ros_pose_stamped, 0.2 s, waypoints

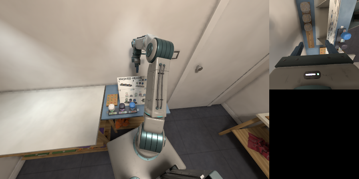R 614 -214 311, 0 0 -100, -94 34 1, 78. Camera -7 115 816, 59 -29 -75, -44 -90 0
pose: {position: {x: 0.6141, y: -0.2135, z: 0.3107}, orientation: {x: 0.576, y: -0.817, z: -0.003, w: 0.001}}
gripper: {position: 0.0777}

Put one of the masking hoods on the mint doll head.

pose: {position: {x: 0.6557, y: -0.2444, z: 0.1788}, orientation: {x: 0.570, y: -0.822, z: -0.001, w: -0.001}}
